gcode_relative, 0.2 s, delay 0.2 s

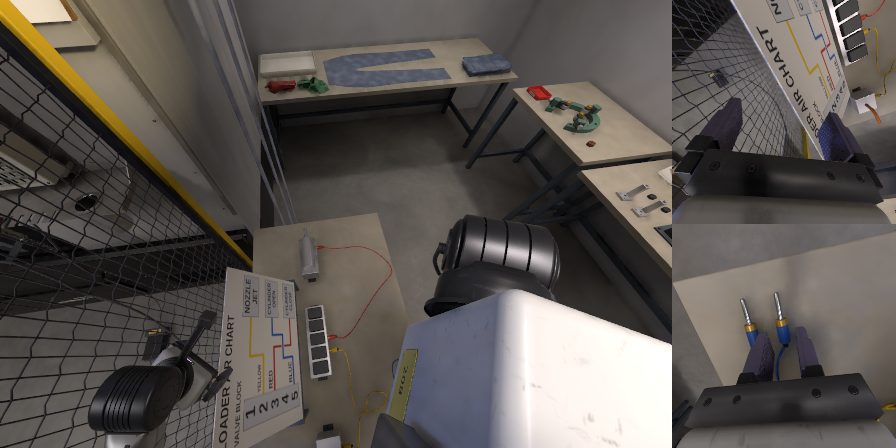R -168 116 30, -16 25 -96, 85 53 0, 29. L 433 68 466, 11 -15 -98, -98 14 -13, 94. Base. Camera 186 -61 1023, 19 -46 -87, -92 -39 0

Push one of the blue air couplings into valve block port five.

T1 G91 G1 X-0.5 Y0.5 Z-2.3
